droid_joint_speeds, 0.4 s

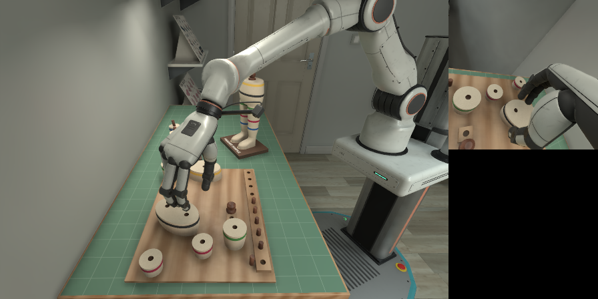R joints 5 37 79 28 42 -73, 804 33 114, 4 1 -100, 86 51 4, 63, tips 21 24 176, 33 109 178, 9 109 178, -14 57 94, -30 56 84. Torso joints 531. Base. Camera 910 464 492, -34 -79 -50, -92 39 1

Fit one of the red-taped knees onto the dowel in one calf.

[-0.25, 0.20, -0.18, 0.00, -0.01, 0.01, 0.53, 0.000, 0.000, 0.000, 0.000, 0.000, 0.000, 0.000, 0.000, 0.000, 0.000, 0.000, 0.000, 0.000, 0.000, 0.000, 0.000, 0.000, 0.000, 0.000]
